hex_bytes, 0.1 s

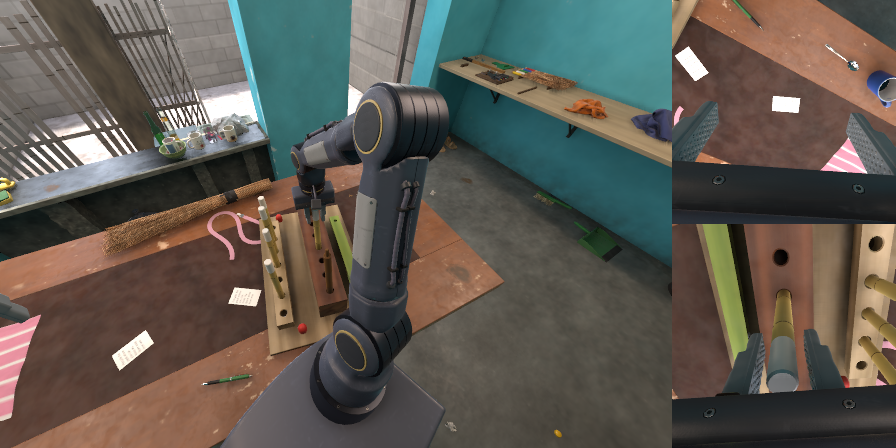R -62 564 494, 0 100 0, -97 0 -26, 33. L -449 313 67, 0 100 0, -66 0 -76, 110. Base. Head -49 50. Camera 830, 0 77 64, 100 0 0

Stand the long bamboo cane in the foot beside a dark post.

7FF7FF7B78028098029E5800800800800800800000800800800800800
